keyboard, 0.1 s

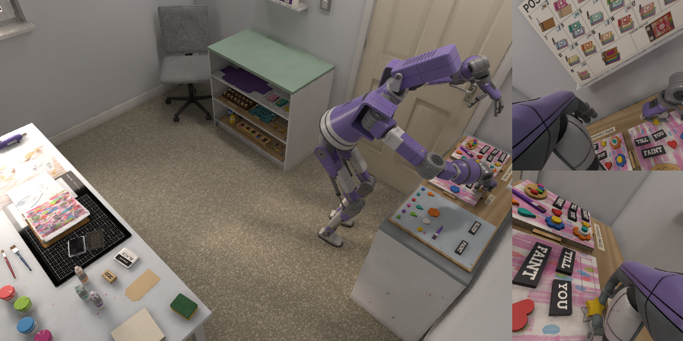R 1138 1397 1214, 0 100 0, 94 0 33, 7, tips 18 31 106, 18 62 108, 6 45 63, -10 42 56. L 1085 1041 1419, 0 100 0, -84 0 54, 96, tips 15 12 123, 21 -106 124, 4 -106 125, -13 -107 122. Base. Camera 1440, 1 72 70, 100 -1 0

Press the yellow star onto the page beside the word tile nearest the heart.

R> x7
